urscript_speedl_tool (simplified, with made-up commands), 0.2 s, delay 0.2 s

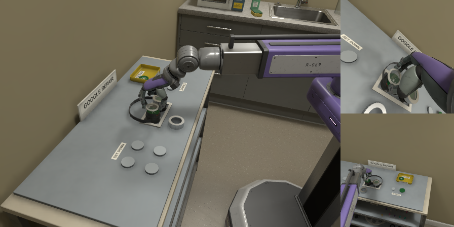R -38 542 763, 0 100 0, -96 0 28, 44, tips 15 18 122, 24 77 122, 6 76 123, -8 29 70, -17 30 62. Base. Camera 1467, 3 60 80, 100 -5 0

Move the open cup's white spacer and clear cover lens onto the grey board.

speedl(in_tool([0.220, 0.001, 0.039, 0.00, 0.00, 0.00]), a=5)
rq_move(175)
set_thumb([0.000, 0.000, 0.000])
set_index([0.000, 0.000, 0.000])
set_middle([0.000, 0.000, 0.000])
set_ring([0.000, 0.000, 0.000])
set_little([0.000, 0.000, 0.000])
set_base([0.000, 0.000, 0.00])
